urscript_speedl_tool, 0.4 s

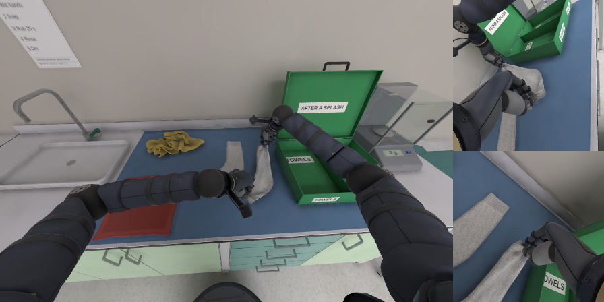R 186 486 565, 0 99 -15, -2 15 99, 0, tips 17 45 122, 22 58 126, 4 54 124, -12 51 122, -28 53 109. L 64 486 294, 10 99 10, -72 14 -68, 0, tips 16 -44 121, 20 -58 125, 4 -55 124, -12 -54 122, -28 -56 109. Base. Head -6 43. Camera 1477, 0 68 73, 100 0 0

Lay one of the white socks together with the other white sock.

speedl(in_tool([0.073, 0.069, -0.104, -0.24, 0.01, 0.10]), a=5) # right
rq_move(254) # right
set_thumb([0.000, 0.000, 0.000]) # right
set_index([0.000, 0.000, 0.000]) # right
set_middle([0.000, 0.000, 0.000]) # right
set_ring([0.000, 0.000, 0.000]) # right
set_little([0.000, 0.000, 0.000]) # right
speedl(in_tool([-0.131, -0.006, -0.095, 0.05, 0.03, 0.15]), a=5) # left
rq_move(254) # left
set_thumb([0.000, 0.000, 0.000]) # left
set_index([0.000, 0.000, 0.000]) # left
set_middle([0.000, 0.000, 0.000]) # left
set_ring([0.000, 0.000, 0.000]) # left
set_little([0.000, 0.000, 0.000]) # left
set_base([0.000, 0.000, 0.000])
set_head([0.00, 0.00])
